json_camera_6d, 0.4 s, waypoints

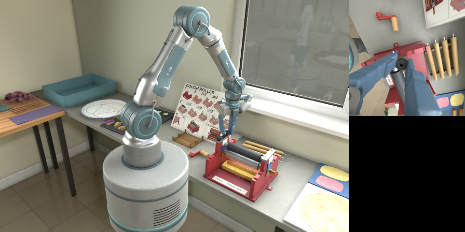R 271 77 1346, 0 90 44, 96 -13 27, 25. Base. Camera 838, 0 -90 -43
{"arm": {"position": [0.271, 0.077, 1.346], "rotation": [-0.296, -0.420, 0.858, 0.955, -0.130, 0.266], "gripper": 0.025}, "base": [0.000, 0.000, 0.000]}

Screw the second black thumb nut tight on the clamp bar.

{"arm": {"position": [0.273, 0.078, 1.343], "rotation": [-0.027, -0.436, 0.900, 1.000, -0.006, 0.027], "gripper": 0.015}, "base": [0.000, 0.000, 0.000]}
